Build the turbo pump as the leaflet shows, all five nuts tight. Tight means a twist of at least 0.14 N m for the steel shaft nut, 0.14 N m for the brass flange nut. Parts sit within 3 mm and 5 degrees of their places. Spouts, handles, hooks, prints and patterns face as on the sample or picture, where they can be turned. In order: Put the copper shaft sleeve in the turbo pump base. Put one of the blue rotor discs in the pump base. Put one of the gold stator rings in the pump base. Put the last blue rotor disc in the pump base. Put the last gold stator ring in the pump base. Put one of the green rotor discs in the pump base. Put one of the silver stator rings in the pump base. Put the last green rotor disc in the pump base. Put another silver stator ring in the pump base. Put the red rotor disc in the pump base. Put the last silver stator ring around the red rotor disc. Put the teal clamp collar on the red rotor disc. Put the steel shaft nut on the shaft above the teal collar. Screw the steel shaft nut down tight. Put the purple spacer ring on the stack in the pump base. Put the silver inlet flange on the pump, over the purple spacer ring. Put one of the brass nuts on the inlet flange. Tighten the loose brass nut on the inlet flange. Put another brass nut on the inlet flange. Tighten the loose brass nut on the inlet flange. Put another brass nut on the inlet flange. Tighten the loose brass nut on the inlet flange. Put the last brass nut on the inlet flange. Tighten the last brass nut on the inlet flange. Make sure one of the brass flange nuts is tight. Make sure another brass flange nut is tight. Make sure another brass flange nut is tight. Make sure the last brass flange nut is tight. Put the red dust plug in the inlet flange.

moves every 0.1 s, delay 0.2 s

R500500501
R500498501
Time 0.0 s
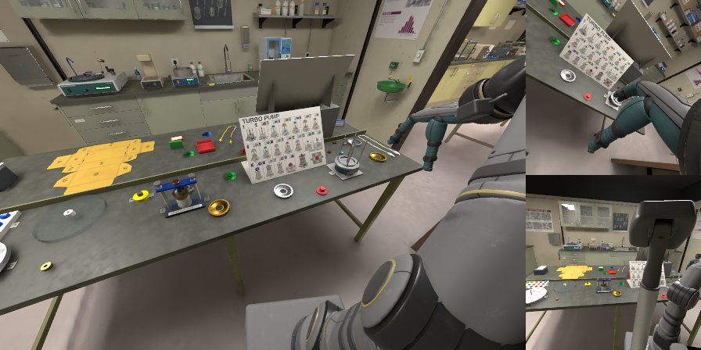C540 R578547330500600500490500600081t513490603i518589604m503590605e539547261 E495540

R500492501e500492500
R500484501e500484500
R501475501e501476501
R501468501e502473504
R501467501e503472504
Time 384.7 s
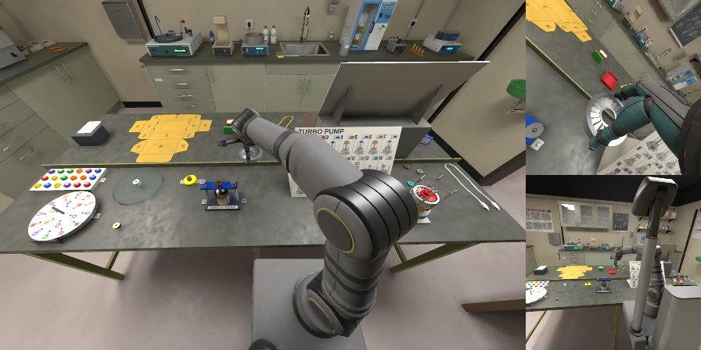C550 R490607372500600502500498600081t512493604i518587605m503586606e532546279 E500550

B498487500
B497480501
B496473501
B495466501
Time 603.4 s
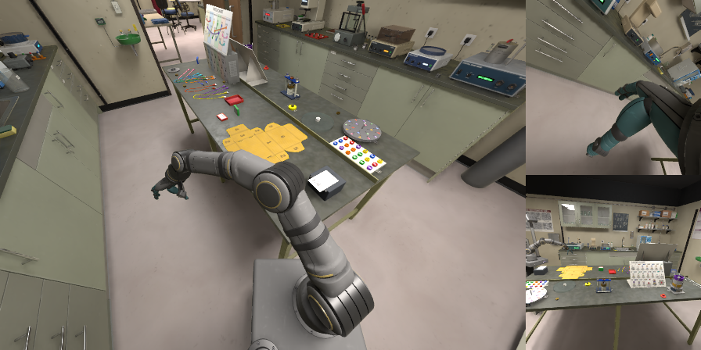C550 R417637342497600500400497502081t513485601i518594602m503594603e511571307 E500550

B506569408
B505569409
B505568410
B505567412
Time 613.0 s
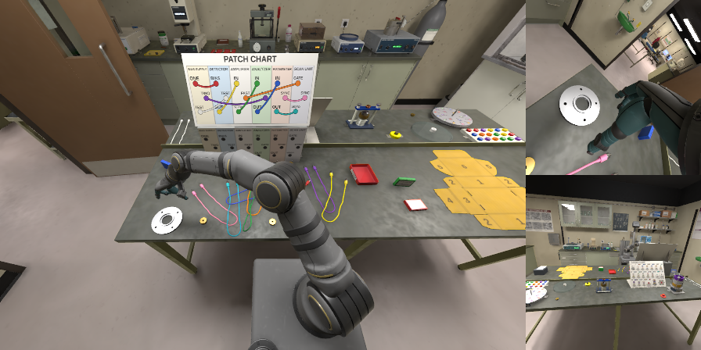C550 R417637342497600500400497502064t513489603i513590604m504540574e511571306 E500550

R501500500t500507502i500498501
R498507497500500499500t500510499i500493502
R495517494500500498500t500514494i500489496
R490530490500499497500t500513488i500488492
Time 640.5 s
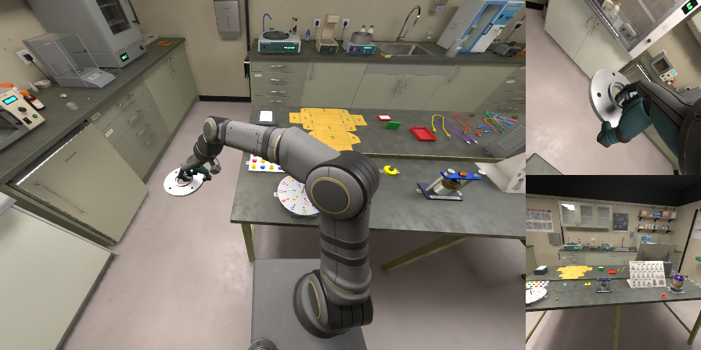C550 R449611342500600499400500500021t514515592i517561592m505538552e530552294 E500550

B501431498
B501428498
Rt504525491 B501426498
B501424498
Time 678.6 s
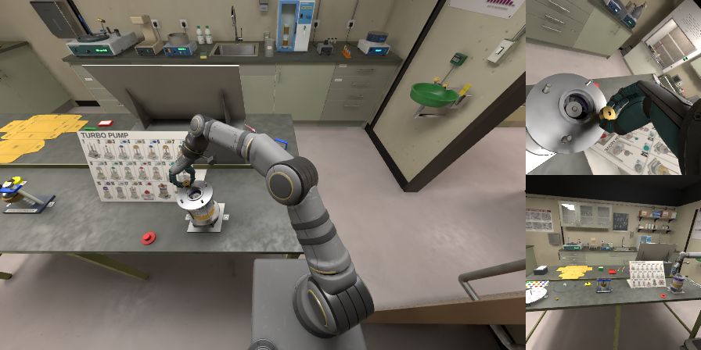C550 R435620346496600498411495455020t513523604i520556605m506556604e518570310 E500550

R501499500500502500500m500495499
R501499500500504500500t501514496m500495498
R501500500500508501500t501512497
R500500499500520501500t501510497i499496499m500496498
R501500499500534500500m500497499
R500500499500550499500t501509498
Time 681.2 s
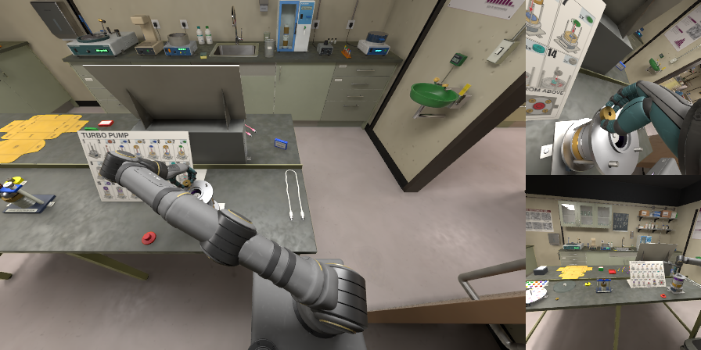C550 R435620346503600503567495574020t511523604i520555605m506555604e486583285 E500550

R502500501501497500500t500499500i500501500m500501500
R501499501500494500500t500499500i500502500m500501500
R501498501500489500500t500499500i500502500m500502500
R501496501500477500500t500498500i500503500m500503500
R502496501500462500500t501495500i500504500m500505500
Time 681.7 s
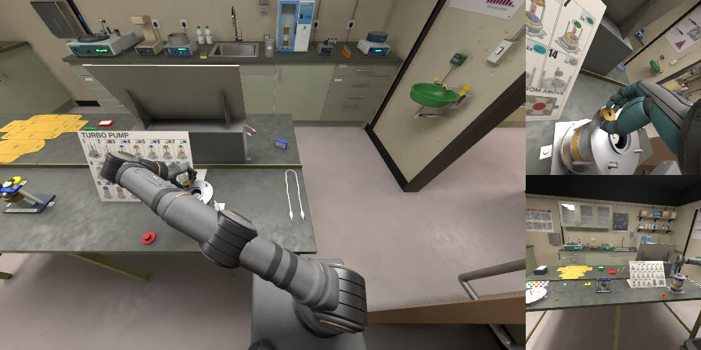C550 R435620346503600504565495576023t511521604i520557605m505556605e487581284 E500550

R502497500500445500500i500504500
R502499499500434500500t501497500
R502500498499427500500t501499500
R502501499499427500500t501500500
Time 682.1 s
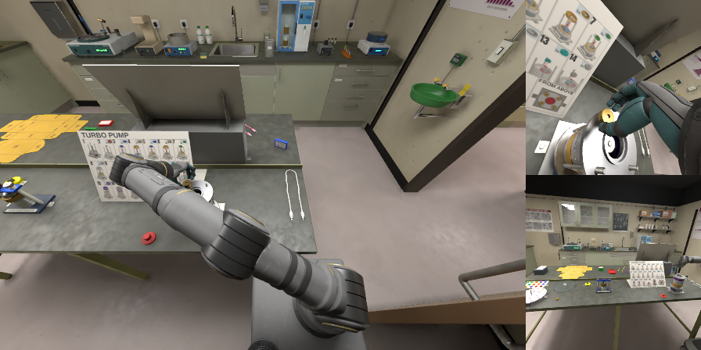C550 R435619347502600505534495594031t511517605i520561605m506561605e494567277 E500550

R502500500500431501500
R502500501500435501500m500501500
R501499502500439501500
R501498503500440501500
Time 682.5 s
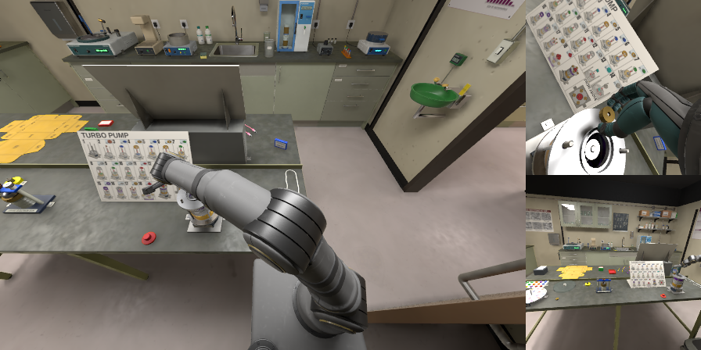C550 R435620346499600503454497589033t512516605i520562605m506562605e511553278 E500550

R501497503499439502500
R501497503498434502500
R501498502498432503500
R500499503498436503500
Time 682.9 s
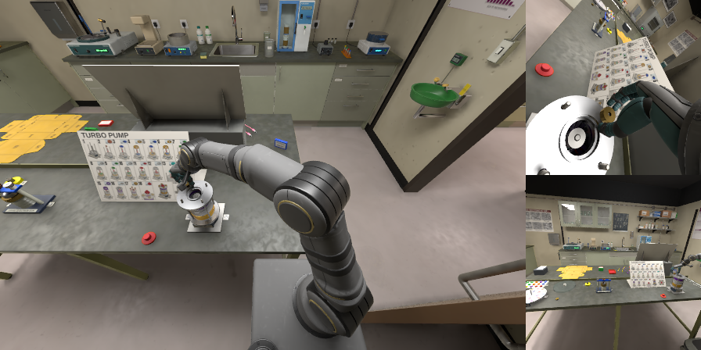C550 R435620346498600503408497539034t513516605i520562605m506563605e521553290 E500550

R501501503498447502500
R502502502498467501500
hold
hold
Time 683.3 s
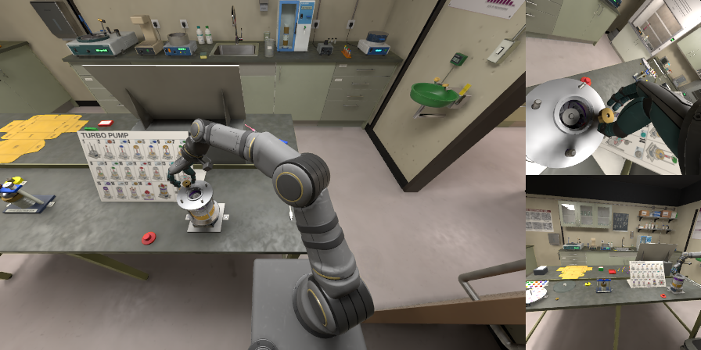C550 R435619346496600499405496468034t513516605i520562605m506563605e520566307 E500550

R502500500500499500500
hold
hold
Rt500502500
Rt500505500i500496500m500496500
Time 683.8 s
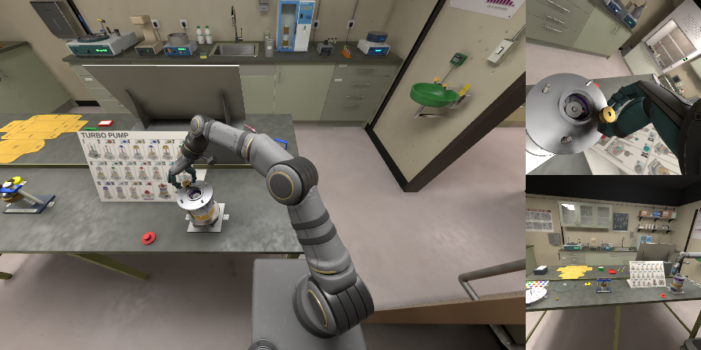C550 R435620346496600498411495455034t513516605i520562605m506563605e518570310 E500550

Rt500505500
Rt500505500i500496500m500496500
Rt500504500i500496500m500496500
Ri500499500m500499500
Rt501508498i500498499m500498499
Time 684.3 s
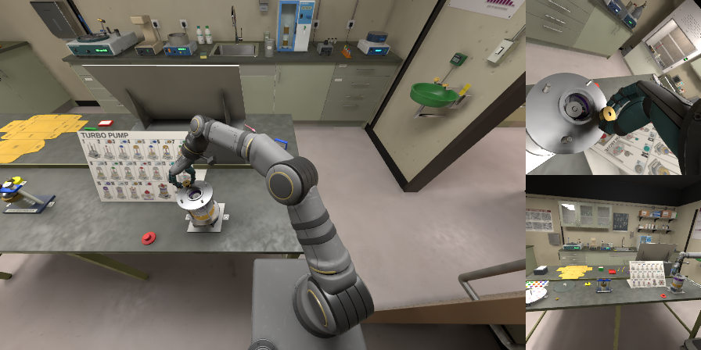C550 R435620346496600498411495455025t513521605i520558605m506559605e518570310 E500550

Rt501512497i499496499m500497499
hold
R501499500500501501500t501512497i499495499m500496499
R501499500500502500500t501513496i499494498m499495498
R501499500500504500500t501515495i499493498
R501499500500507500500
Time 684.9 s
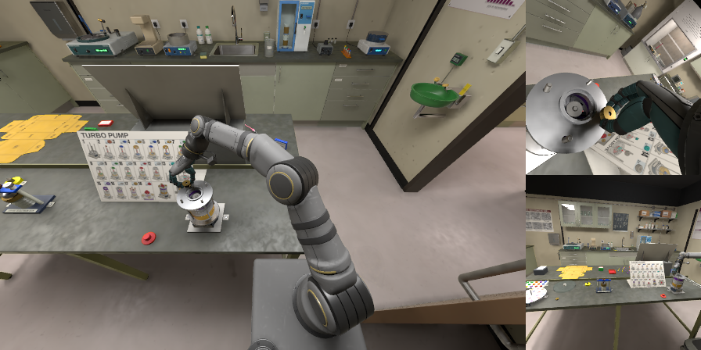C550 R435620346496600498411495455021t513523604i520557605m506557604e518570310 E500550

R500499500500517500500t501516495i499492498m500493498
R500499500500530500500
R500499500500547500500
R500500500500561500500
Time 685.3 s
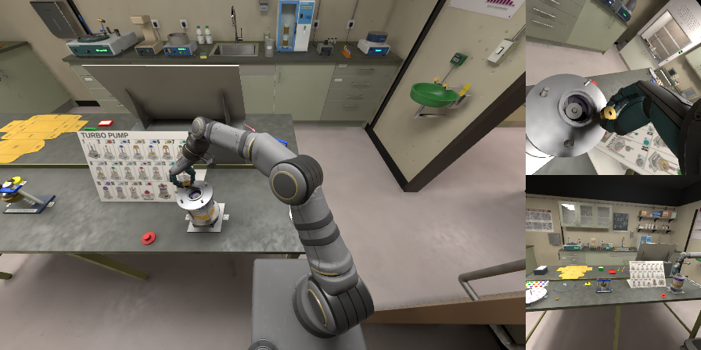C550 R435620346496600498406495466020t513524604i520556605m505556604e519568309 E500550

R501500500500566500500
R501500500501565500500
R501500500501561501500
R501500500501560501500
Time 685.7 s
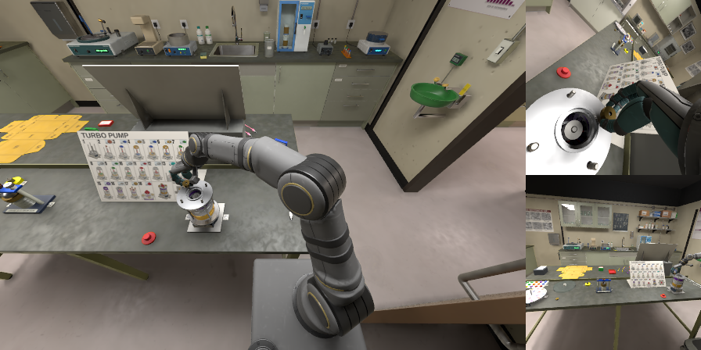C550 R435620346497600501405497530020t512523604i520556605m505556604e522556296 E500550

R501499501501560501500
R500499501501564500500e459512465
R500499502502569500500
R500499502502573499500
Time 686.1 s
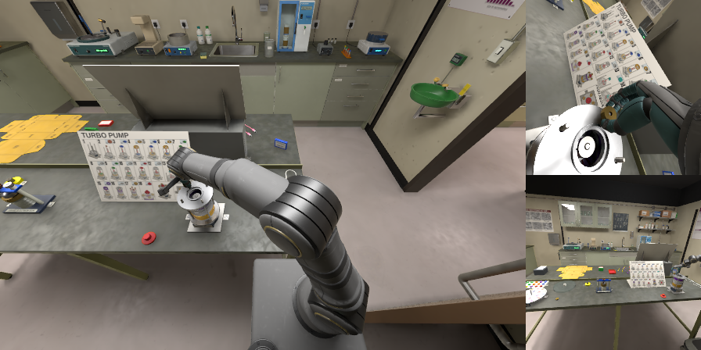C550 R435620346498600502444497583020t512524604i520556605m505556604e515552281 E500550

R501498502502575499500
R501498502502570499500
R501499502502561499500
R501499501501545499500
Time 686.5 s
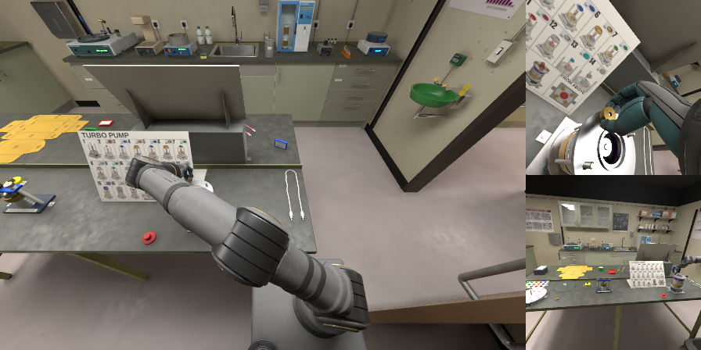C550 R435620347501600504522496597020t512523604i520555605m505556604e499562275 E500550

R502500500501527500500t504517495
R503500500500512500500
hold
hold
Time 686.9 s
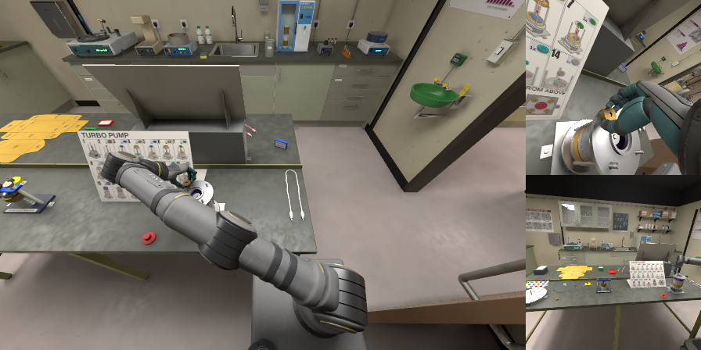C550 R435620346503600504565495575020t511523604i520555605m505556605e487581283 E500550

hold
R502499501500499500500t501509498i500497499m500497499
R501499501500498500500t500501500i500499500m500499500
R501498501500496500500t500499500i500501500m500501500
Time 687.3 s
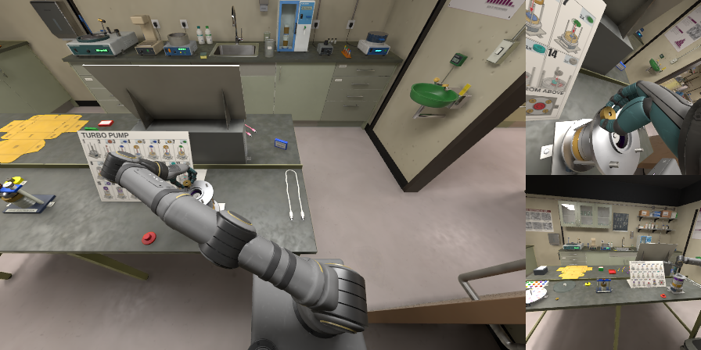C550 R435620346503600504567495574020t513523604i520555605m505556605e486582284 E500550

R501497501500491500500t500499500i500502500m500502500
R501496501500479500500t500499500i500502500m500503500
R502496500500465500500t500498500i500503500m500503500
R503497500500448500500t500497499i500503500m500503500
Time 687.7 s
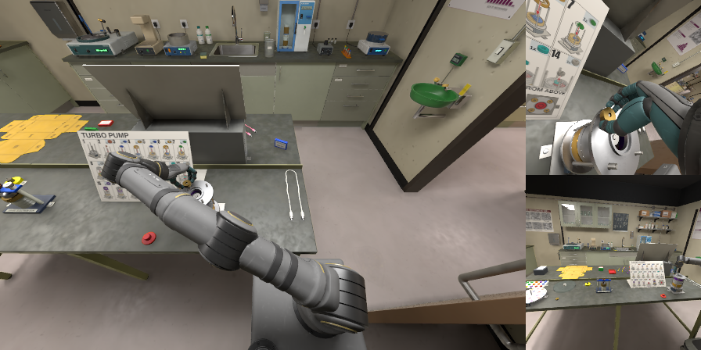C550 R435620347503600504562495579024t512520605i520557605m505557605e487580283 E500550

R503498499500436500500t500497499
R502500499500428500500
R501500498499426501500i500501500m500501500
R501501499499430501500i500502500m500501500
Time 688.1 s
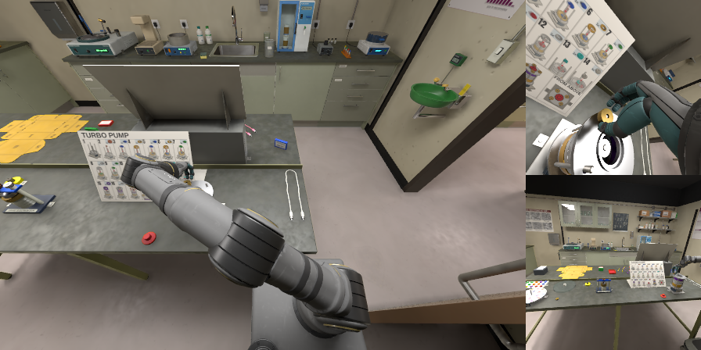C550 R435619347501600505509495600031t513517604i520560605m505560605e497563275 E500550

R501499500500434501500m500501500
R502498502501438501500t500500501
R501497502501440501500
R501496503500439502500m500501500
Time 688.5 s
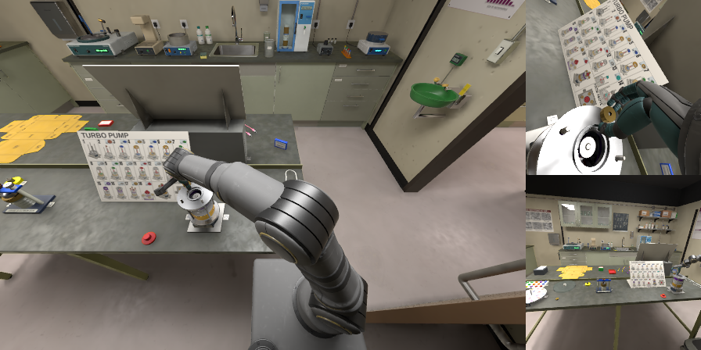C550 R435620346498600503435497576033t513516604i520561605m505561605e513552279 E500550

R500497502499435502500
R500497502498431502500i500501501
R500498502498435502500
R501500503498444502500
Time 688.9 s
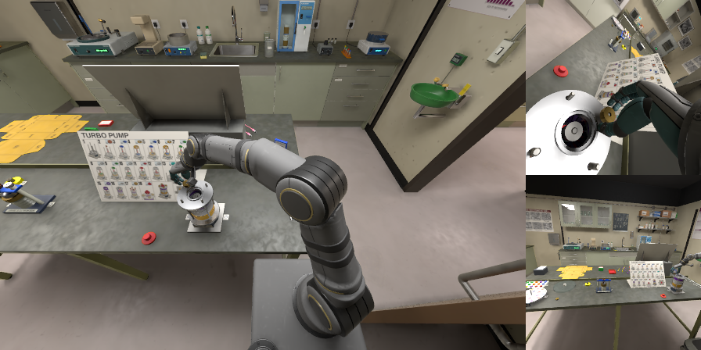C550 R435620346497600502401497516033t512516605i520562605m505562605e521555293 E500550

R503502503498463502500
hold
R502500500
hold
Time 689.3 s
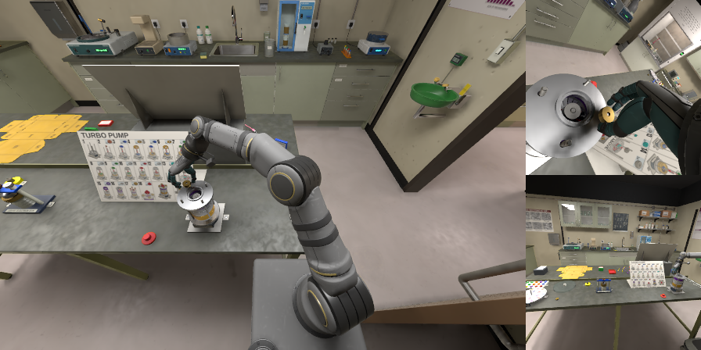C550 R435620346496600498410495458034t512516605i520563606m505562605e518568308 E500550

R501499500500500500500
hold
Rt500506500i500494500m500496501
hold
Rt500506500i500494500m500495500
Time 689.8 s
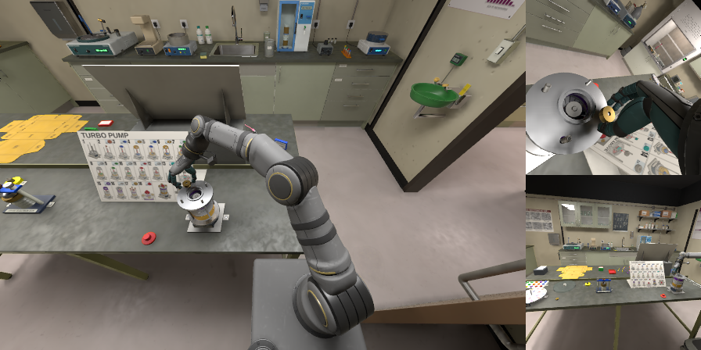C550 R435620346495600498411495455033t513516605i520563606m505562605e518570310 E500550

Rt500502499m500498499
Rt501507498i499496499m500497499
Rt501514496i499493498m500495498
Rt502518495i499491497m500493498
Rt502516495
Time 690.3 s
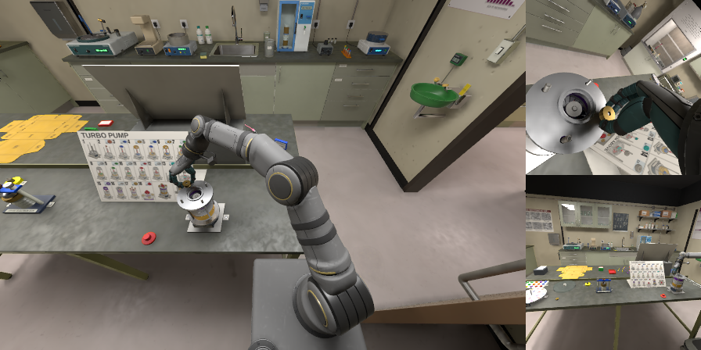C550 R435620346495600498411495455023t513522604i520556606m505557605e518570310 E500550

Rt502517495i499490497m500494498
R501499499500501500500t501511497i499493498m500497499
R501499499500503500500
R501499499500506500500t501509498i499494499m500498500
R501499500500514500500
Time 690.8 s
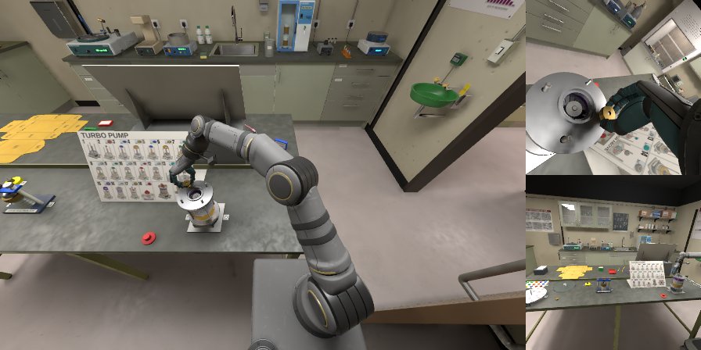C550 R435620346495600498410495456019t512523604i520556605m505555604e518570310 E500550

R501499499500527500500t502508498i499495499m500498499
R501500499500544500500t502507499i499496499m500499499
R501500499500559500500t502505499i499497499
R501500499500566500500m500501500
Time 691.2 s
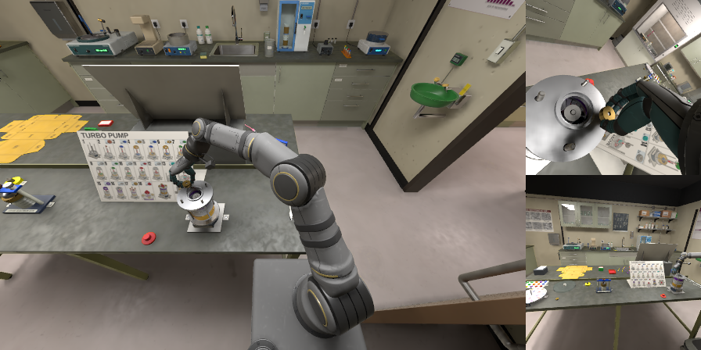C550 R435620346495600499404495474020t512522604i520555606m505555605e520566307 E500550

R501500500500565500500t503507498m500499500
R501500500500562501500t503510498i500495499m500498500
R500500500501560501500t503514496i499492498m500495498
R500499500501560501500t503517495i499491497m500493497
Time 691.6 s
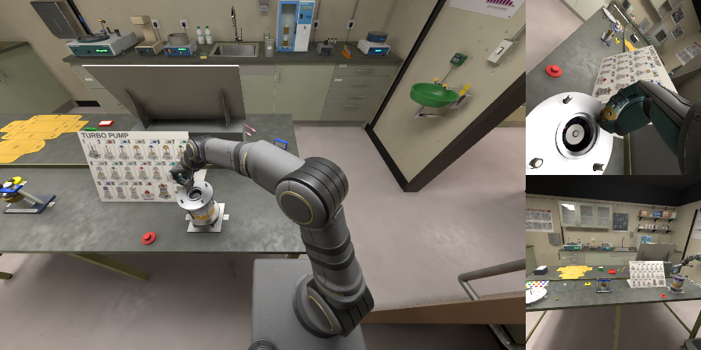C550 R435621346497600501410497543021t512523604i520556605m505556604e521554292 E500550

R499499500501562500500t504515496m500494498e460510462
R500499501502567500500t505514496
R499498501502572499500
R499498502503575499500i498492498
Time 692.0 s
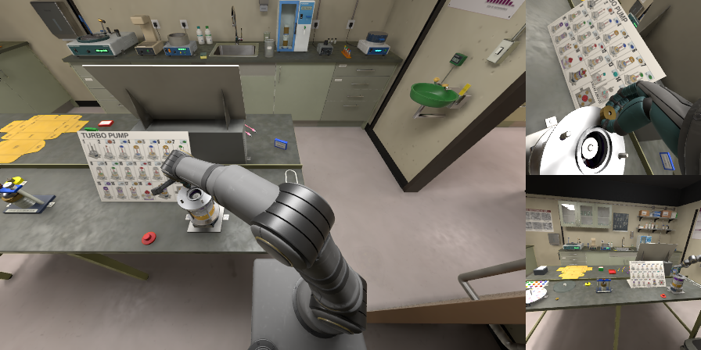C550 R435621346498600502458497590019t511524604i520555605m506555604e512553278 E500550

R499498502502572499500t504514496m499496498
R499498501502562499500t504514497i499494499m499497499
R500499501501549499500t504513497i499495499m500498499
R501499501501530499500t505511498
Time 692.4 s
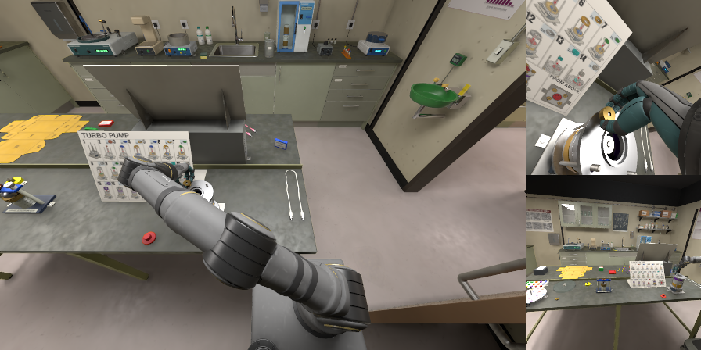C550 R435620347501600504537496593020t512522604i520555605m505554604e494566275 E500550

R501500501t505509498i500496499m500499499
Rt505507499i500497499m500499500
R501499501500501500500t505506499
Rt504506499m500499500
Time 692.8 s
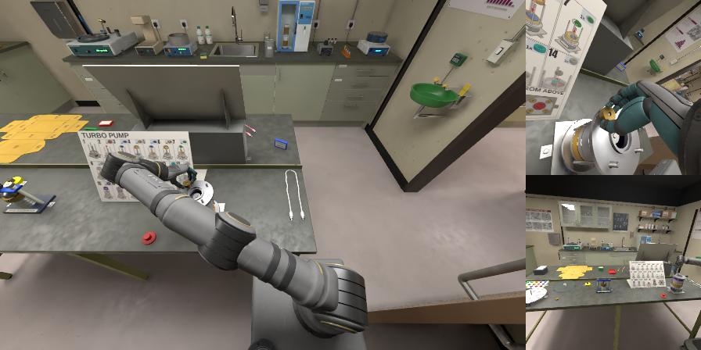C550 R435621346503600504566495575020t512522604i520555605m505555604e486582283 E500550

Rt503505499i500497499
Rt501502500i500499500m500500499
R501499501500498500500t499500500i500501500m500501500
R501499501500496500500t500499500
R501498501500493500500t501499500i500502500m500502500
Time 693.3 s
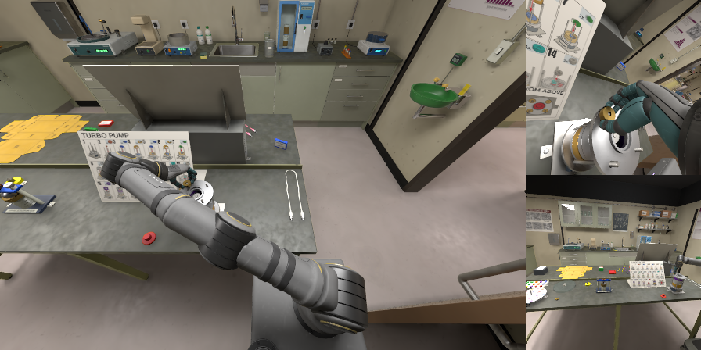C550 R435620346503600504567495574022t512521605i520556605m505556605e486583284 E500550

R501497501500483500500t501498500i500503500m500503500
R502496501500470500500t501496500i500504500m500504500
R502496500500453500500t501495500i500505500m500504501
R503498499500439500500t501497500
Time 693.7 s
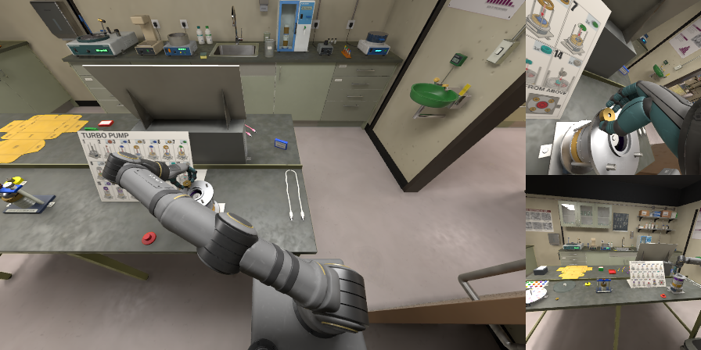C550 R435620347503600504558495582027t512519605i520559605m505558605e487579281 E500550

R502500499500430500500i500502500
R502501499500426500500m500501500
R502501499500428501500
R502500500500433501500
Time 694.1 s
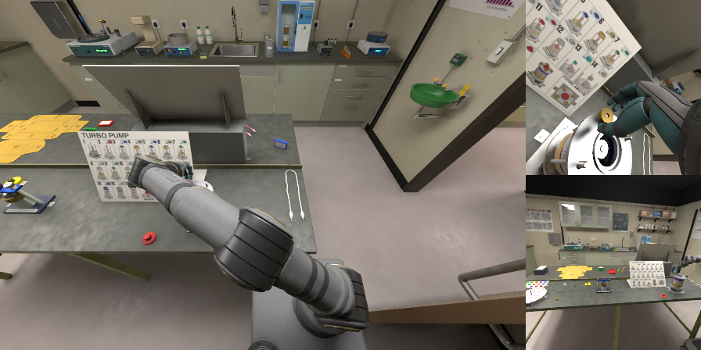C550 R435619347500600504494496600034t513516605i520563605m505562606e500560273 E500550

R502499501500438501500
R501498503500440501500
R501498503500440501500t500501500
R501497503499437502500
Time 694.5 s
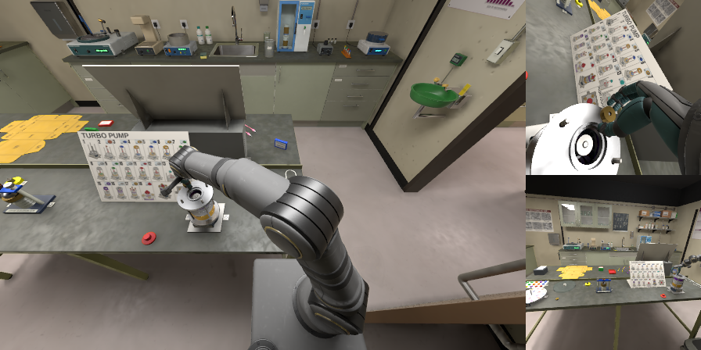C550 R435620346498600503426496567034t513516605i520563605m505562605e515552280 E500550

R500497503498432502500
R500498503498433502500
R501501503498439502500
R502502502498457502500
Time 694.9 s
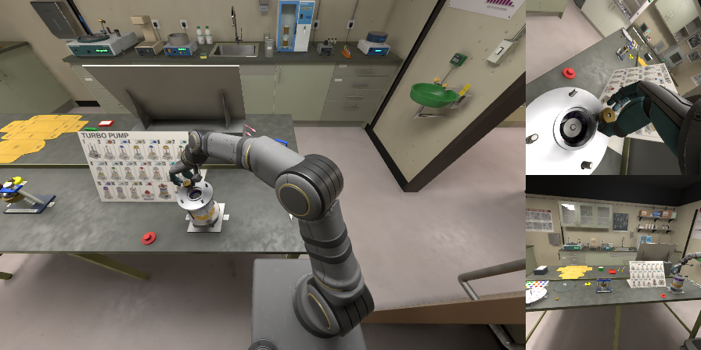C550 R435620346497600502400497501033t513516605i520563605m505562605e521556296 E500550

R503502502498476501500
hold
hold
hold
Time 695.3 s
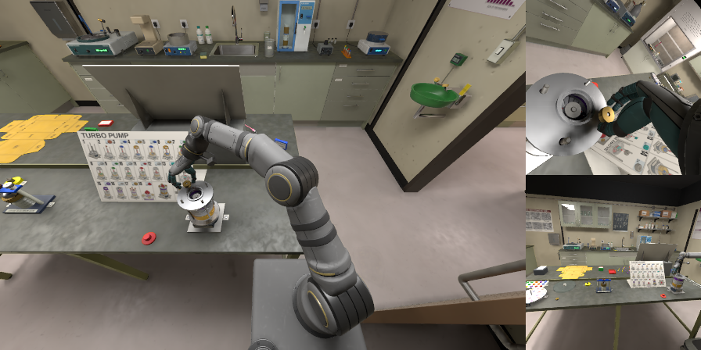C550 R435620346496600498411495456033t513517605i520563605m505562605e517569309 E500550

Rt500502500i500498500m500499500
Rt500506500i500494500m500495500
hold
Rt500505500i500495500m500495500
Rt500505499m500498499
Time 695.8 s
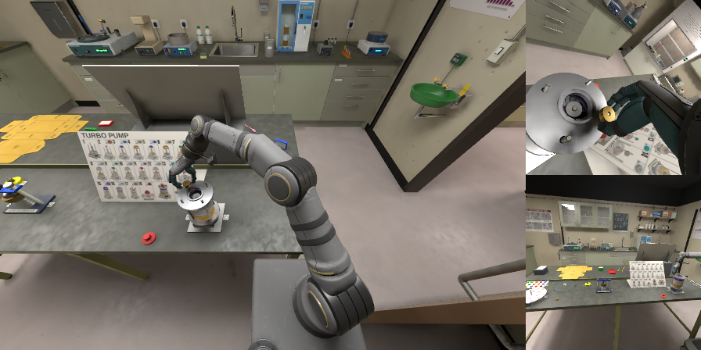C550 R435620346496600498411495455029t513518605i520560606m505561605e517570309 E500550

Rt501511497i499495498m500496498
Rt501510497
R501499500500501500500
R501499499500502500500t501511497i499495499m500496499
R501499499500504501500
R501499500500507501500t501512497i499494499m500495499
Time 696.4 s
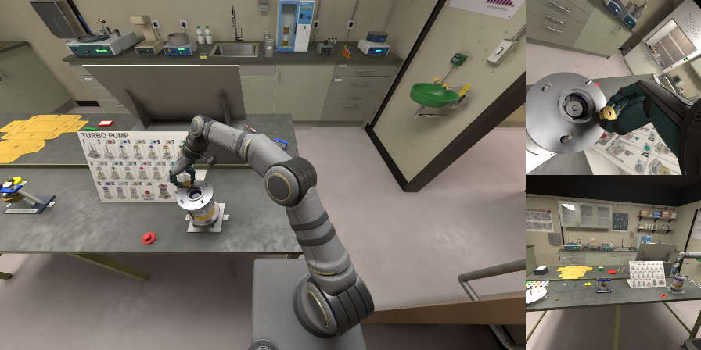C550 R435620346496600498411495455021t513523604i520557605m505556605e517570309 E500550

R500499500500517500500t501513497
R501499500500530500500
R500500499500547500500
R501500499501561500500
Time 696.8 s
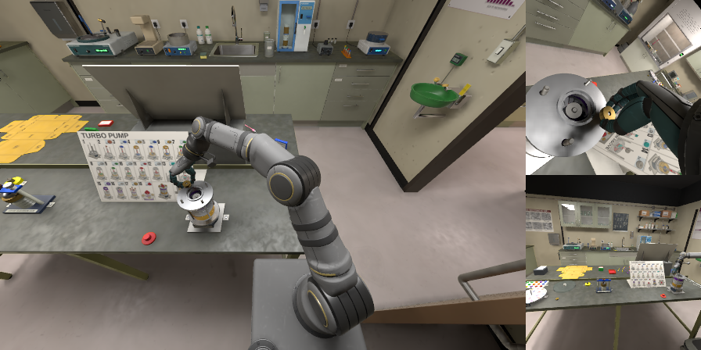C550 R435621346495600498408495462020t513523604i520556605m505556605e518567308 E500550

R501501499501566499500
R501501499500564500500t502513497
R501501500500561501500t502511497i499496499
R500501500500559501500t502510497m500496498
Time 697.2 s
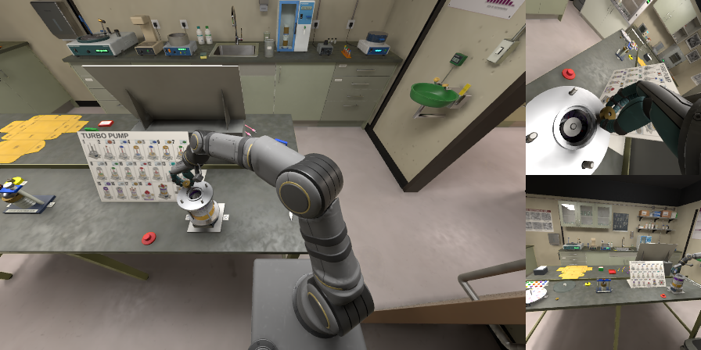C550 R435621346496600501402496521020t512523604i520556605m505556605e521555294 E500550

R500501500501560500500t503509498m500496499
R500500500501563500500t504509498i499495499e458514463
R500500501502568499500t504514496i499492498m500493498
R500499501502573499500t504516495m500492497
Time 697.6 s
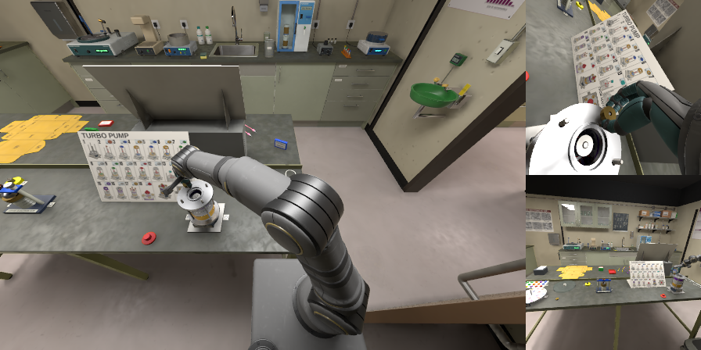C550 R435621346497600502438496578020t511524604i520556605m505557605e514552280 E500550

R500499502502575499500i499491498
R500499501502570499500t502516495i499492498m500493498
R500500501501560499500i499493498m500494498
R501500500501545499500t503515496i499495498m500495498
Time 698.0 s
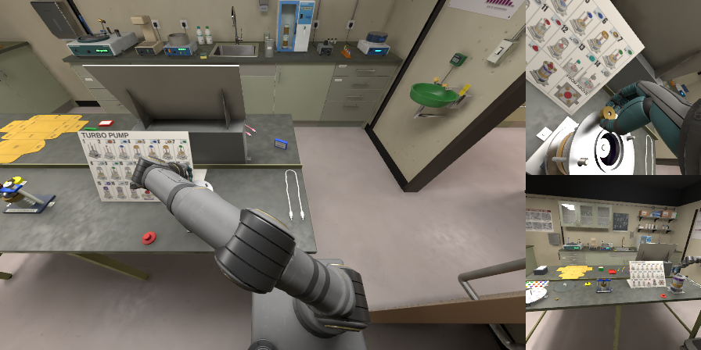C550 R435620347500600504512496599020t513523604i520555605m505556605e498562273 E500550

R501501500500527499500t504513497i499496499m500496499
Rt504511497
Rt504512497
Rt503511497
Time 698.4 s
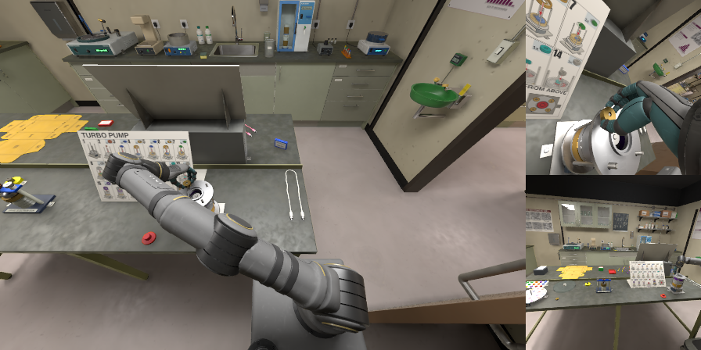C550 R435620346502600504564495576020t511523604i520555605m505556605e486580282 E500550

hold
Rt502508498i499496499m500496499
R501500500500499499500t501503500i500499500m500499500
R501500500500498500500t500499500i500501500m500501500
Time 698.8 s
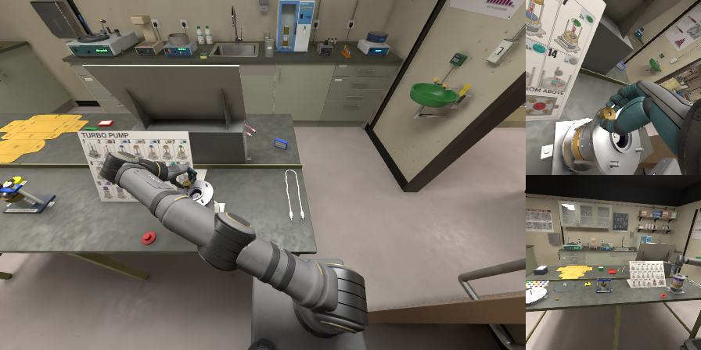C550 R435620346503600504567495574020t512523604i520556605m505556605e486583283 E500550

R501499500500496500500t500499500i500501500
R501498501500492500500t500498500i500502500m500502500
R501497501500480500500t500498500i500502500m500502500
R502496501500466500500t500495500i500505500m500505500
